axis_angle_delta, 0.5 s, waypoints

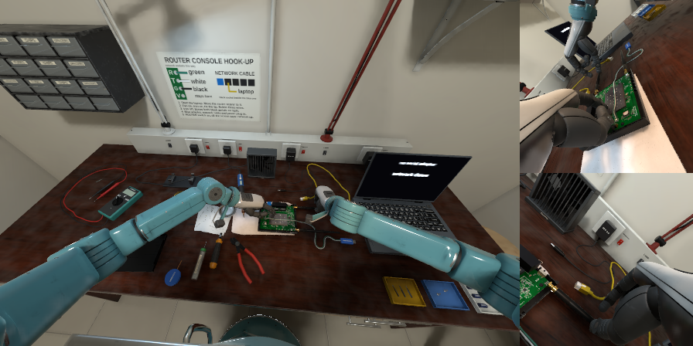R 524 -186 788, 18 0 -98, 98 -2 18, 6, tips 15 32 124, 16 61 125, 6 43 75. L 483 35 764, 5 -14 -99, -32 94 -15, 0, tips 33 -78 95, 29 -110 121, 5 -40 64. Base. Head 3 47. Camera 155 5 1343, 69 4 -73, 6 -100 0

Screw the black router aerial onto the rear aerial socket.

right position: -0.1 -0.1 -1.7; rotation: -0.02 -1.00 0.00 16.9; gripper: 0.6; thumb: 0.0 0.0 0.0; index: 0.0 0.1 0.0; middle: 0.0 0.0 -0.1
left position: 0.0 0.1 -0.2; rotation: 0.98 0.19 -0.06 0.6; thumb: 0.1 0.0 0.0; index: 0.0 0.2 0.1; middle: 0.0 0.0 0.0
base: 0.0 0.0 0.0
head: -0.1 0.0
